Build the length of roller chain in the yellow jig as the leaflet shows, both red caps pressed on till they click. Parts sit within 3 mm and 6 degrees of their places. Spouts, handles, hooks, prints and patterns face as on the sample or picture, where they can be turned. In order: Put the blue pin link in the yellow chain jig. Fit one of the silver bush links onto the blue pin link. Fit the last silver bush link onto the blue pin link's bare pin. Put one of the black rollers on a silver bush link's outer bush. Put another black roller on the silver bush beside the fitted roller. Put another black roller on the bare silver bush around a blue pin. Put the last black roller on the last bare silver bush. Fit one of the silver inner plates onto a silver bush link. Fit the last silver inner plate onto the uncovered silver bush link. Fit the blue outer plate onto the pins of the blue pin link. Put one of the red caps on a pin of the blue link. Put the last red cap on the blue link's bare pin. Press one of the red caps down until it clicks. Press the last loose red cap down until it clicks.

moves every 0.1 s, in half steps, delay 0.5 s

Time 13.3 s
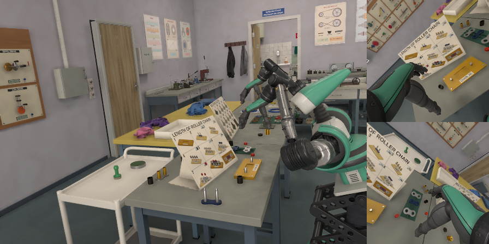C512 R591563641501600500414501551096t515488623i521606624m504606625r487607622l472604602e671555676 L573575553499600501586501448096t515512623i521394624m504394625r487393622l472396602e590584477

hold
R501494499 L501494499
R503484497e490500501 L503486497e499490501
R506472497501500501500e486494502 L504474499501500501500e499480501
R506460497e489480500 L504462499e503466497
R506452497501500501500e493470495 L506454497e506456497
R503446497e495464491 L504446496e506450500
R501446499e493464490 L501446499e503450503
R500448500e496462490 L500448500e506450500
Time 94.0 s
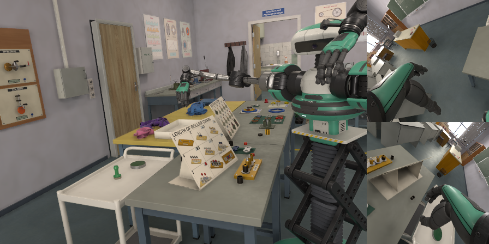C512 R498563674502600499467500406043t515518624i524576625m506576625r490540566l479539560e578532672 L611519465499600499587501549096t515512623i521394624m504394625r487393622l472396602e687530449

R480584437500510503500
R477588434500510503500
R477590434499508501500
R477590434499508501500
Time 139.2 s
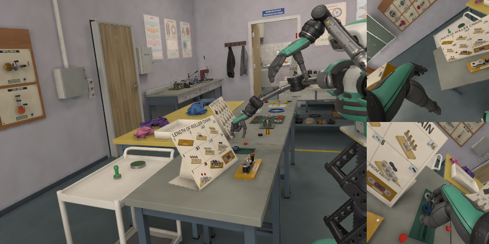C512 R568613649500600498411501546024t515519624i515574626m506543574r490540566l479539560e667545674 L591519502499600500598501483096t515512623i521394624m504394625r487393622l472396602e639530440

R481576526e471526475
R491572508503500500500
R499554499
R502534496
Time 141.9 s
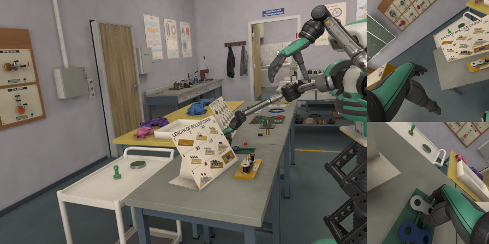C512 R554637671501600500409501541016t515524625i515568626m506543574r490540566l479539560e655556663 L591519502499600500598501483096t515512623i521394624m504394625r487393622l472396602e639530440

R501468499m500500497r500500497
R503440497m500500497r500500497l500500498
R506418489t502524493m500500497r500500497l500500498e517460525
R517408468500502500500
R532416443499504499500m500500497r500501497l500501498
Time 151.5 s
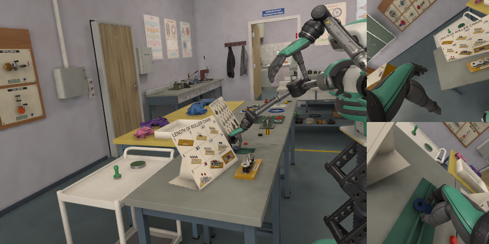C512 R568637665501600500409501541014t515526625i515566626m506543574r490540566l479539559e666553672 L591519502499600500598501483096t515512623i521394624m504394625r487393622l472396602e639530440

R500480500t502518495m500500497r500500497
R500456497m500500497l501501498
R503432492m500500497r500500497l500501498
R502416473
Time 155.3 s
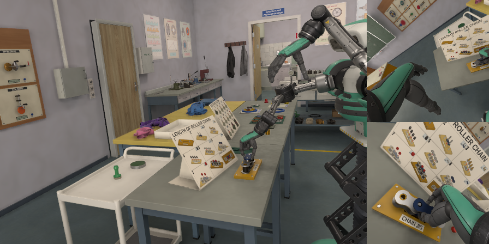C512 R571624586500600501409500542012t515527624i515564625m506545563r490543556l478542551e639555646 L591519502499600500598501483096t515512623i521394624m504394625r487393622l472396602e639530440

Rt501509498i501492498
Rt499500500i500499500
Rt500499500i500501500
R501496501t500499500i500501500
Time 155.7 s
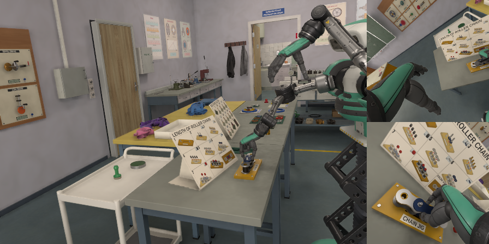C512 R571626586500600501409500542013t515526624i515564625m506545563r490543556l478542551e639556646 L591519502499600500598501483096t515512623i521394624m504394625r487393622l472396602e639530440

R501490501t500498500i500502500
R501478501t500498500i500502500
R504462507500498500500t500493500i500509500m500500502r500500503l501498502
R509452519500494500500t500495500m500499507r500499504l500499503e512470527
R519456547499488499500m500498508r501497504l501498505e531466554
R530468576499484499500m500499507r500499505l500499504e554470576
R537482596500480500500m500500505r500499505l500500502e573480585
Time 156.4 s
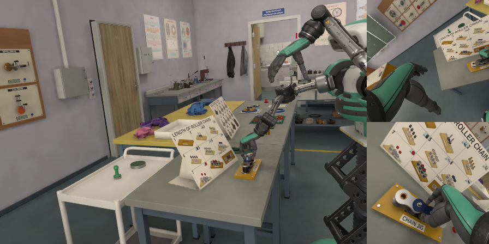C512 R571624587500600501409500542017t515523624i515567626m506545563r490543556l478542551e640555646 L591519502499600500598501483096t515512623i521394624m504394625r487393622l472396602e639530440

R539490601500478500500r500500504l500500502e585480582
R539498601500478500500e591482574
R539504601499480499500r500500502e592484564
R537514599499480499500r500500501l501500501
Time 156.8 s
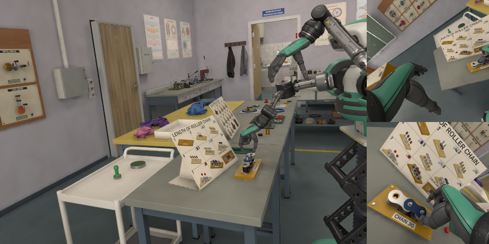C512 R574615595500600501407500536025t514519624i515575626m506543571r490540561l478540556e645549656 L591519501499600500598501483096t515512623i521394624m504394625r487393622l472396602e639530440

R536528595500480500500l501500501
R532550582501480499500
R524564565500482500500l500499501
R514566539499484499500
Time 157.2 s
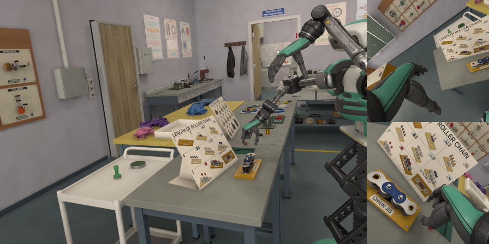C512 R581615616500600501402500521026t514518624i515575626m506543574r490540565l478540558e663546672 L591519502499600500598501483096t515512623i521394624m504394625r487393622l472396602e639530440

R506560519500488500500
R501544504
R500528500500498500500
R500510500
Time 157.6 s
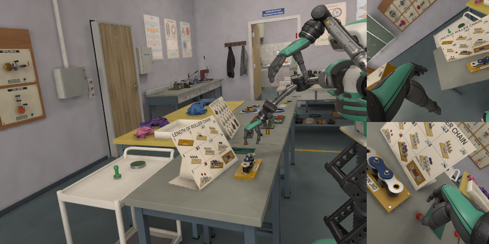C512 R588623633500600501400500507026t514518624i515575626m506543574r490540566l479539559e678546678 L591519502499600500598501483096t515512623i521394624m504394625r487393622l472396602e639530440

hold
R500500500
hold
hold
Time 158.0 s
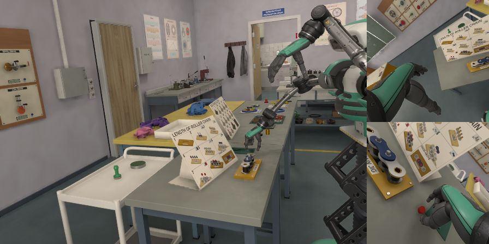C512 R588633635501600501400501502026t514518624i515575626m506543574r490540566l479539559e678549678 L591519502499600500598501483096t515512623i521394624m504394625r487393622l472396602e639530440

hold
R500508503t501505500i500495500
R500518503
R500524503t500501500i500498500
R500522500t500505500i500494499r500500499e492502497
R500514500t500501500i500499500r500501500
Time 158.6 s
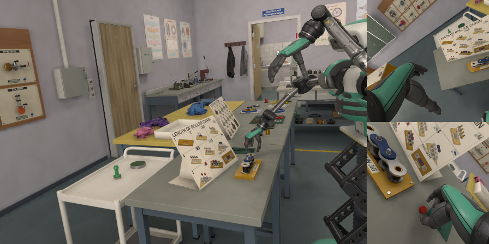C512 R588634635501600500400501502026t514518624i515575626m506543574r490540566l479539559e678549678 L591519502499600500598501483096t515512623i521394624m504394625r487393622l472396602e639530440

Rt500503499i500495499r500500499
Rt500499500i500501500r500500501
Rt500499500
hold
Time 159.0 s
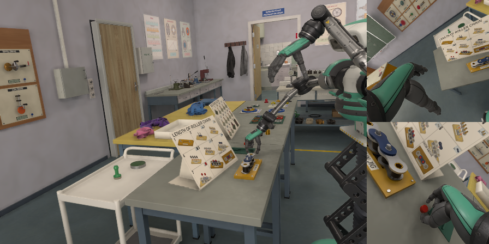C512 R588638635501600500400501502020t515522624i515570626m506543574r490540566l479539559e677550677 L591519502499600500598501483096t515512623i521394624m504394625r487393622l472396602e639530440

Rt500504500i500496500
Rt500510500
Ri500495500
Rt500504500i500495500
Rt500500499i500497499r500500499
Rt501504499i501493498m500500499r500500498l500501499
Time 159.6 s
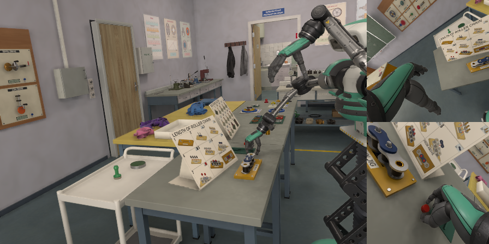C512 R588638635501600500400501502018t515524624i515569625m506543574r490540566l479539559e676550677 L591519502499600500598501483096t515512623i521394624m504394625r487393622l472396602e639530440

Rt501510497i501490497m500500497r500500497l501500497
Rt501511497r500500497l501501497
R500494500t501512497i501490497m500500497r500500497
R501482499t501511497m500500497r500500497l501501498
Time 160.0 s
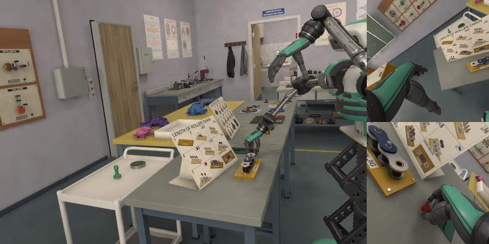C512 R588638635501600500400501502009t515530625i515565626m506543574r490540566l479539559e676550677 L591519502499600500598501483096t515512623i521394624m504394625r487393622l472396602e639530440

R500462497m500500497r500500497l500500498
R499438496m500500497r500500497l500500498
R495420486500502500500
R489410467m500500497r500501497l500501498
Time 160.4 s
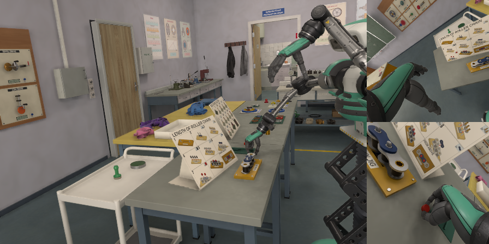C512 R588638635501600500400501502008t515531624i515564625m507543571r490540563l479539557e676550677 L591519502499600500598501483096t515512623i521394624m504394625r487393622l472396602e639530440

R481420444500502500500
R470436424500502500500m500500497l500501498e444484481
R465458410r499501499
R463474401500502500500
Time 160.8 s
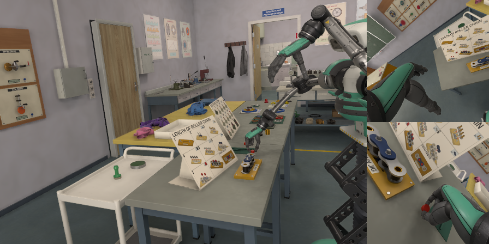C512 R588629635500600500400500502008t515531624i515564625m507544568r490540560l479540554e678546678 L591519502499600500598501483096t515512623i521394624m504394625r487393622l472396602e639530440

R463488398500504500500m500501499r500501499l500501499
R463494398
R463498398500502500500e417506437
R463502401500502500500
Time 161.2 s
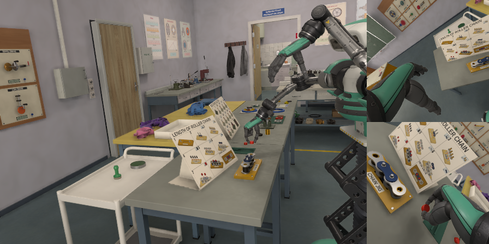C512 R584614623500600500400500504008t515531624i515564625m507544564r490541557l478541552e669544675 L591519502499600500598501483096t515512623i521394624m504394625r487393622l472396602e639530440

R465502410
R470504421500502500500
R478508441
R487516463
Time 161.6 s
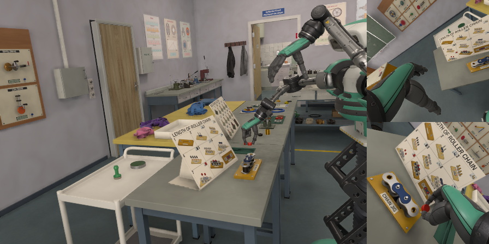C512 R576612602500600500400500505008t515531624i515564625m507545563r490542556l478542551e653546664 L591519502499600500598501483096t515512623i521394624m504394625r487393622l472396602e639530440

R494522481
R497524494
R500516500
hold
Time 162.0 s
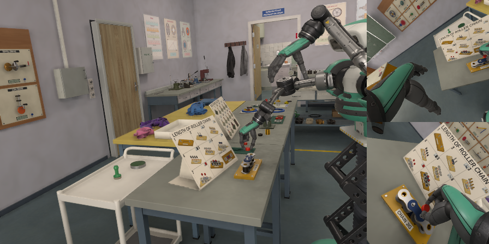C512 R570613584501600501400501507008t515531624i515564625m507545563r490542556l478542551e642548652 L591519502499600500598501483096t515512623i521394624m504394625r487393622l472396602e639530440

hold
R501500501
R501500501500502500500
hold
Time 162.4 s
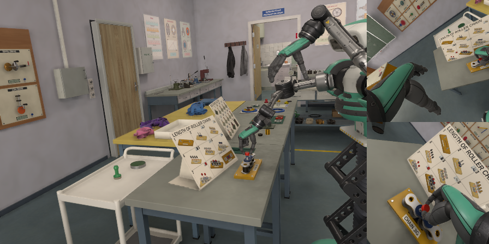C512 R569617581501600501400501507008t515531624i515564625m507545563r490542556l478542551e640551649 L591519502499600500598501483096t515512623i521394624m504394625r487393622l472396602e639530440

R500500500
hold
hold
R499502499501500499500
R497506500502500496500
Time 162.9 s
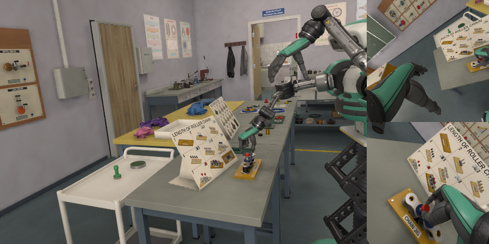C512 R569618581501600500400501508008t515531624i515564625m507545563r490542556l478542551e640551649 L591519502499600500598501483096t515512623i521394624m504394625r487393622l472396602e639530440

R497508500502500496500
R500508500e496496496
R500508500
R500508500
R500508500
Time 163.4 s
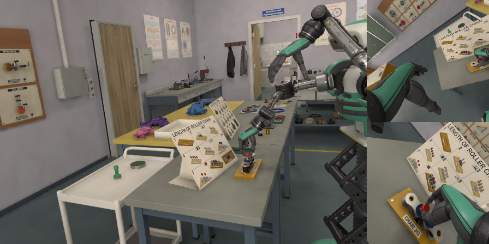C512 R569618581502600501400502508008t515531624i515564625m507545563r490542556l478542551e640551648 L591519502499600500598501483096t515512623i521394624m504394625r487393622l472396602e639530440

R501510501
R501510501
R500508500
hold
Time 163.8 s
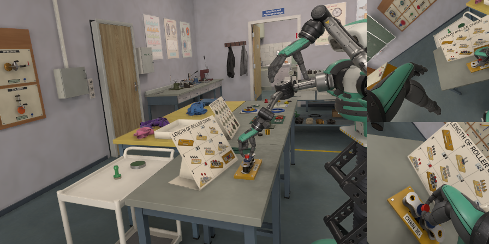C512 R568620581503600501400503508008t515531624i515564625m507545563r490542556l478542551e639551648 L591519502499600500598501483096t515512623i521394624m504394625r487393622l472396602e639530440

hold
hold
Rt500505499i501495499
R500498500t500499500i500499500
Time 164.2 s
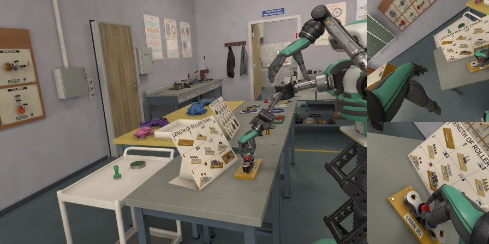C512 R569622581503600501400503508008t515531624i515563625m507545563r490542556l478542551e639552647 L591519502499600500598501483096t515512623i521394624m504394625r487393622l472396602e639530440

Ri500501500
R500498500t500499500i500502500
R501488501t500499500i500502500
R501476507t500497500i500503500
R507468531500504500500t500491500i500508500m500499504r500499504l500498503
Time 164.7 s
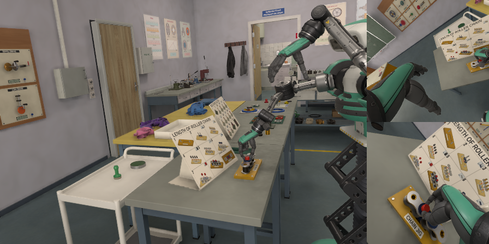C512 R569622581503600501400503508010t515530624i515564625m507545563r490542556l478542551e639552647 L591519502499600500598501483096t515512623i521394624m504394625r487393622l472396602e639530440

R513466561500508500500m500500506l500499503
R519472588500510500500t500494500m500500506r500497504l501498506e544478560
R521480606500512500500i500502500m499500506r500499505l500500503e556478566
R525490613500512500500m499499505l500500503e563482565
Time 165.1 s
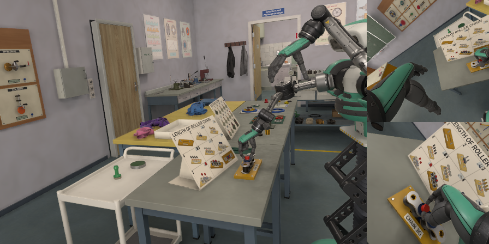C512 R569620581503600501400503508013t515528624i515567625m507545563r490542556l478542551e640551648 L591519502499600500598501483096t515512623i521394624m504394625r487393622l472396602e639530440

R525496613500512500500r500501503l500500502e568490562
R524496611500512500500m500500502r500500502e571492556
R523498613500514500500r500500502e570490549
R524500614500514500500l500500501e571488544
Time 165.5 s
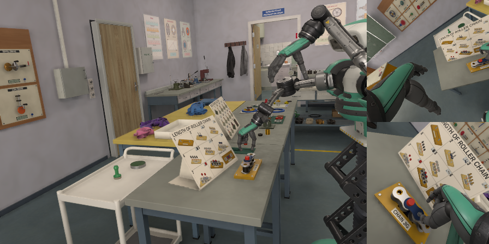C512 R572614597502600501401502514024t515520624i515574625m507544570r490539562l478540556e648547659 L591519502499600500598501483096t515512623i521394624m504394625r487393622l472396602e639530440

R524500614500512500500e571490538
R524498614499512501500l501499501e568490532
R524498614499512501500
R524500614500514500500
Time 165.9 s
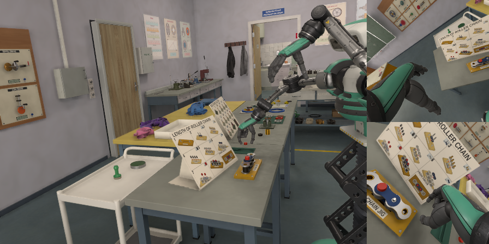C512 R576613620502600501403502523025t515519624i515575625m506543574r491540565l478540558e662545671 L591519502499600500598501483096t515512623i521394624m504394625r487393622l472396602e639530440

R525500613500514500500
R524504611500512500500
R523506613501512501500
R523516613501512501500
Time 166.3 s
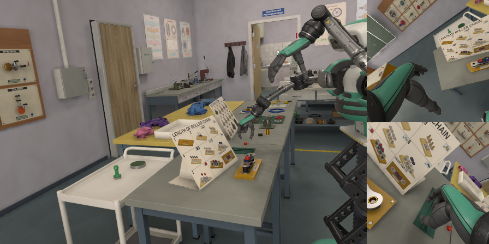C512 R581613643501600500405501531025t515519624i515575625m506543574r490540566l479539559e676543678 L591519502499600500598501483096t515512623i521394624m504394625r487393622l472396602e639530440

R523526610500514500500
R520542598500514500500
R517556583501512501500
R512564557501510501500e490508498
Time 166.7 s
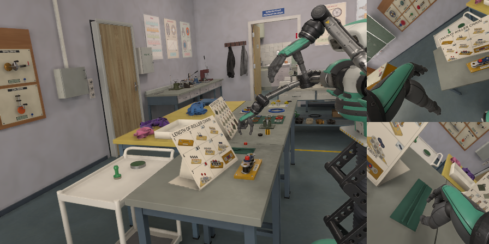C512 R585614666501600500408501540025t515519624i515575625m506543574r490540566l479539559e687542681 L591519502499600500598501483096t515512623i521394624m504394625r487393622l472396602e639530440

R506564530500508500500
R501546510
R501532501
R500514500501500501500
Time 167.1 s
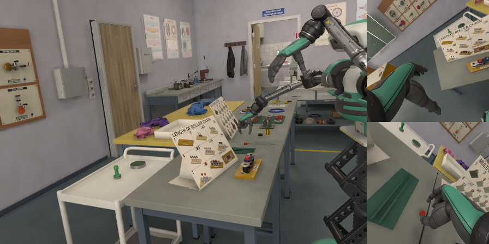C512 R589622687501600500412501548025t515519624i515575625m506543574r490540566l479539559e691543681 L591519502499600500598501483096t515512623i521394624m504394625r487393622l472396602e639530440

hold
hold
hold
hold
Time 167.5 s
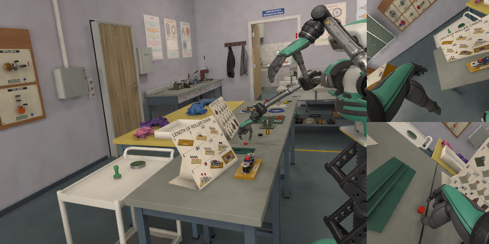C512 R590632691501600500414501551025t515519624i515575625m506543574r490540566l479539559e688545681 L591519502499600500598501483096t515512623i521394624m504394625r487393622l472396602e639530440

R501510501t500505500i500496500
R501522504
R500528503t500501500i500499500
R499522501t500504499i500495499m500500499r500500499
R500514500t500501500i500498500m500500501r499500500
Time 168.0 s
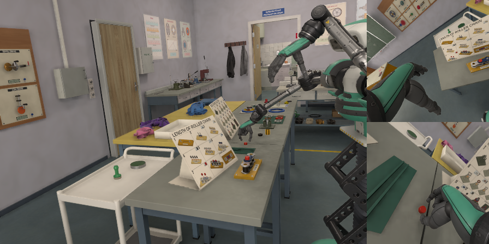C512 R590633691501600500414500551025t515519624i515575625m506543574r490540566l479539559e687545681 L591519502499600500598501483096t515512623i521394624m504394625r487393622l472396602e639530440

Rt500502500i500498500m501500500
Rt501506499i501495499m500500498r500501498l500500498
Rt500501500i500499500m500501500r500501500l500500501
Rt500498501i499501501m500500501r500500501l500500501
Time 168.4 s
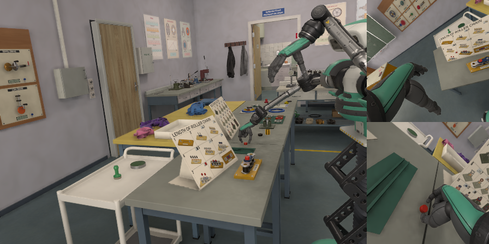C512 R590638691501600500414501551019t515523624i515571625m506543574r491540566l479539559e686547680 L591519502499600500598501483096t515512623i521394624m504394625r487393622l472396602e639530440

Rt500502501i499498501
Rm500500501
Rt500506500i500494500
Rt500505500i501494500
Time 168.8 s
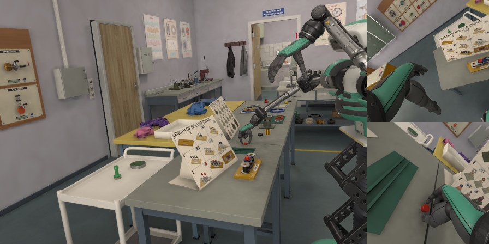C512 R590638691501600500414500551013t515527624i516568625m506544573r490541565l479539559e686547680 L591519502499600500598501483096t515512623i521394624m504394625r487393622l472396602e639530440

Rt500503499i501495499m500500499r500500499l500500499
Rt500508497i501492497m500500497r500500497l500500498
Rt501512496i501489496l501500497
Rm500500497r500500497
R500492500m500500497r500500497l501501497
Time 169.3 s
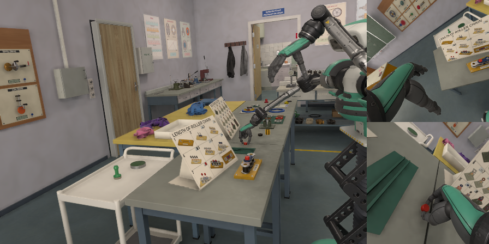C512 R590638691501600500414500551010t515529625i515565626m507544574r490540566l479539560e686547680 L591519502499600500598501483096t515512623i521394624m504394625r487393622l472396602e639530440

R500480500m500500497r500500497
R500458497i502489497m500500497r500500497l500500498
R500432492m500500497r500500497l500500498
R497414476500498500500
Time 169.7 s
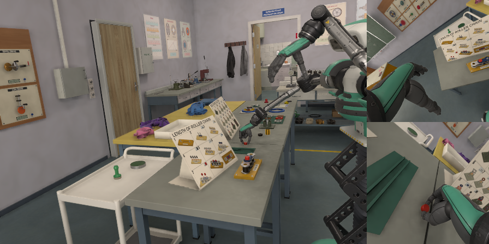C512 R590638691501600500414500551008t515530624i515563625m507544572r490540564l479539557e686547680 L591519502499600500598501483096t515512623i521394624m504394625r487393622l472396602e639530440

R491410452m500500497r500501497l500501498
R487424425500496500500
R484444406m500500497l500501498
R481464395499496499500e472494496
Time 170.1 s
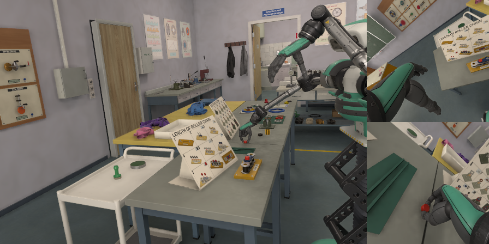C512 R590633691500600500414500551008t515530624i515563625m507544568r490540560l479540555e689545681 L591519502499600500598501483096t515512623i521394624m504394625r487393622l472396602e639530440

R480478387499496499500m500501498r500501499l500501499e462494494
R480488387500496500500e449500490
R482496386500496500500e444506487
R479498386500496500500r499502499
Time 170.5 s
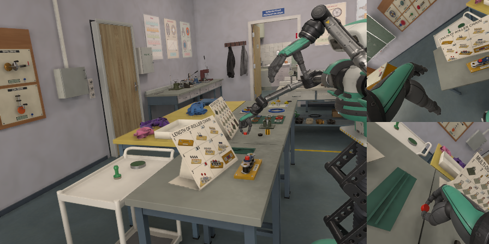C512 R588616680500600501413500549008t515530624i516563625m507544565r490541557l478541552e690542682 L591519502499600500598501483096t515512623i521394624m504394625r487393622l472396602e639530440

R479500386499496499500
R479500386499496499500
R482500386500496500500e429510468
R482500386500496500500e425506460
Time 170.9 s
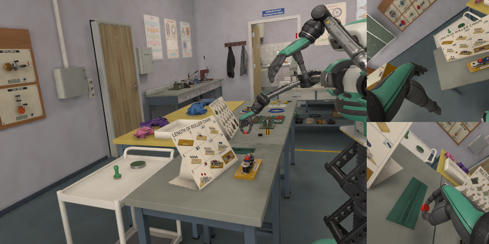C512 R585612658500600500412500547009t515531624i516563625m507545563r490542556l478542551e681542680 L591519502499600500598501483096t515512623i521394624m504394625r487393622l472396602e639530440

R479500386500496500500e425510455
R479500386500496500500e424510448
R480502387500496500500e427512442
R483502396e434510441
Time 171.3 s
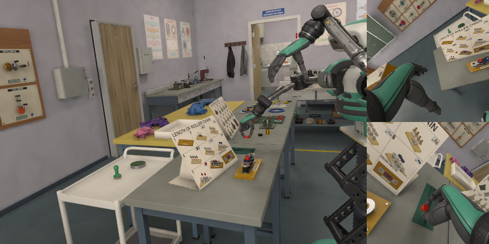C512 R581612634501600500411501545009t515531624i516563625m507545562r490543556l478542551e667544674 L591519502499600500598501483096t515512623i521394624m504394625r487393622l472396602e639530440

R484504409500498500500e444512443
R487508430e459510453
R492514453499498501500
R497520476499498501500
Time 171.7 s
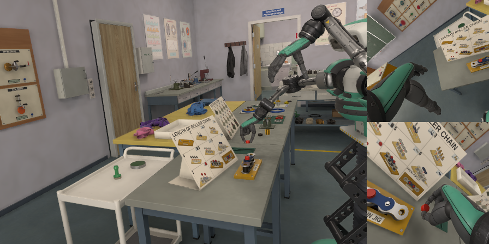C512 R577612611501600500410500543009t515531624i516563625m507545562r490543556l478542551e652546664 L591519502499600500598501483096t515512623i521394624m504394625r487393622l472396602e639530440

R500524492
R500518500
Rt502511497
hold
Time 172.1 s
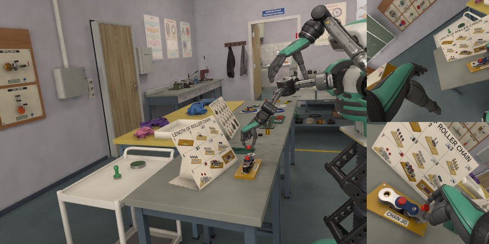C512 R574614594501600500409501541009t515531624i516563625m507545562r490543556l478542551e643548654 L591519501499600500598501483096t515512623i521394624m504394625r487393622l472396602e639530440

hold
hold
hold
R499504501503500500500
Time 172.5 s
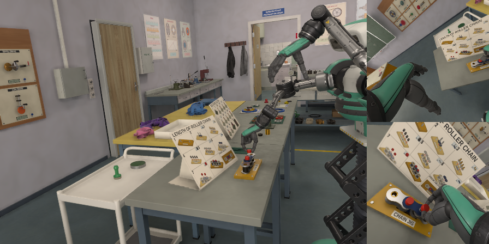C512 R574618592500600500409500541009t515531624i516563625m507545562r490543556l478542551e643550653 L591519502499600500598501483096t515512623i521394624m504394625r487393622l472396602e639530440

R499506501506500500500
R500508500
R500506500
R500508500
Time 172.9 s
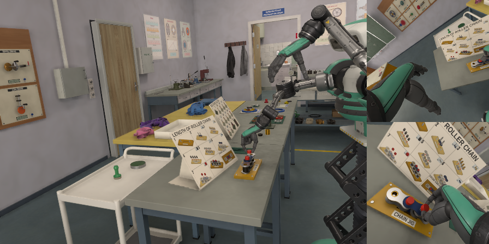C512 R574618592500600500409500541009t516530624i516563625m507545562r490543556l478542551e643550653 L591519502499600500598501483096t515512623i521394624m504394625r487393622l472396602e639530440

R500508500
R500508500
R500508500
R500508500
